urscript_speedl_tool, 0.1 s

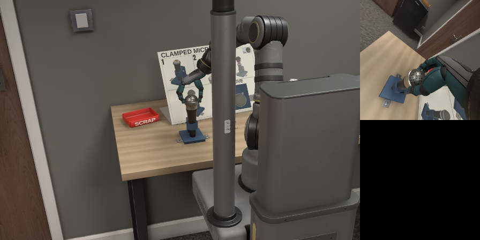R 13 547 1358, 0 100 0, -100 0 6, 44, tips 13 11 105, 19 67 105, 4 68 105. Base. Camera 706, -2 42 91, 100 5 0

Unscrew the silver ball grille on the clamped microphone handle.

speedl(in_tool([0.007, -0.001, -0.001, 0.04, 0.02, -1.99]), a=5)
rq_move(163)
set_thumb([0.000, 0.000, 0.000])
set_index([0.000, 0.000, 0.000])
set_middle([-0.004, 0.010, 0.010])
set_base([0.000, 0.000, 0.00])
